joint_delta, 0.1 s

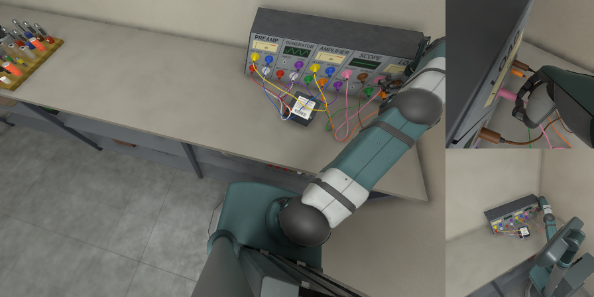R joints 30 61 39 66 76, 710 -332 957, 34 48 -81, -10 -83 -54, 0, tips 15 37 106, 19 53 108, 6 45 63. Torso joints 591. Base. Camera -8 189 1520, 40 11 -91, 26 -96 0

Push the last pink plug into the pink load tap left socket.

R495539431529501500t504513493i503488493m500500500 B500500500
